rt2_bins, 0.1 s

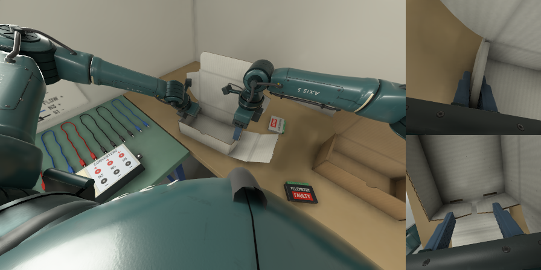R 450 -36 80, 1 1 -100, 96 -28 0, 64. L 542 175 28, 50 -10 -86, -27 -96 -5, 12. Base. Head 14 52. Camera 100 18 460, 61 15 -78, 24 -97 0

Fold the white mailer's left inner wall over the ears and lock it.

0 128 128 128 128 128 128 106 128 128 126 130 128 130 229 128 128 128 128 128
